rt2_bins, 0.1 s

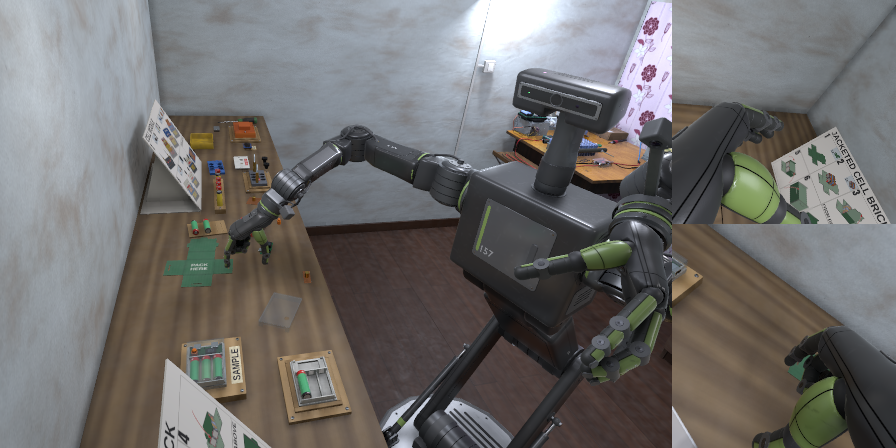R 492 -444 99, 4 8 -100, 94 -34 1, 53, tips 15 1 124, 15 93 126, 6 44 74, -10 41 66, -21 39 60. L 475 259 475, 79 -39 -48, -39 -91 10, 96, tips 15 12 123, 21 -106 124, 4 -106 125, -13 -107 122, -28 -104 102. Base. Camera 871 390 755, -53 -68 -51, -81 57 8

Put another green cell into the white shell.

0 125 109 127 136 124 107 114 128 128 128 128 128 128 128 128 128 128 128 128 128 128 128 128 128 128 128 128 128 0 128 128 128 128 128 128 128 128 128 128 128 128 128 128 128 128 128 128
